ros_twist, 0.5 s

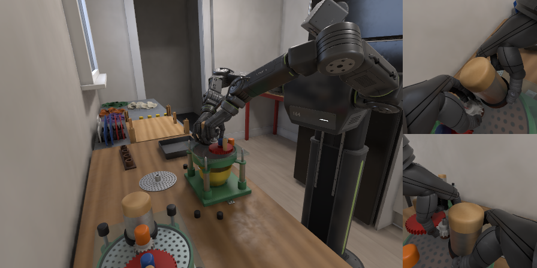R 493 -172 171, 6 63 -78, 100 0 8, 53, tips 15 6 104, 21 69 105, 6 74 105, -9 36 47, -18 35 43. L 501 -118 182, 0 0 -100, -94 34 0, 24, tips 13 -21 104, 20 -58 105, 5 -58 104, -9 -34 54, -18 -33 49. Base. Camera 917 503 480, -48 -81 -34, -85 52 -5

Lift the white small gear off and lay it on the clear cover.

right_twist: {linear: {x: 0.000, y: 0.000, z: 0.000}, angular: {x: 0.00, y: 0.00, z: 0.00}}
right_gripper: {position: 0.038}
right_thumb: {thumb_x: 0.000, thumb_y: 0.000, thumb_z: 0.000}
right_index: {index_x: 0.000, index_y: 0.000, index_z: 0.000}
right_middle: {middle_x: 0.000, middle_y: 0.000, middle_z: 0.000}
right_ring: {ring_x: 0.000, ring_y: 0.000, ring_z: 0.000}
right_little: {little_x: 0.000, little_y: 0.000, little_z: 0.000}
left_twist: {linear: {x: -0.001, y: 0.001, z: 0.040}, angular: {x: 0.00, y: 0.00, z: 0.00}}
left_gripper: {position: 0.009}
left_thumb: {thumb_x: 0.000, thumb_y: -0.002, thumb_z: 0.002}
left_index: {index_x: -0.001, index_y: 0.005, index_z: 0.000}
left_middle: {middle_x: 0.001, middle_y: 0.004, middle_z: 0.001}
left_ring: {ring_x: 0.000, ring_y: 0.000, ring_z: -0.006}
left_little: {little_x: -0.001, little_y: 0.000, little_z: -0.005}
cmd_vel: {linear: {x: 0.000, y: 0.000}, angular: {z: 0.000}}
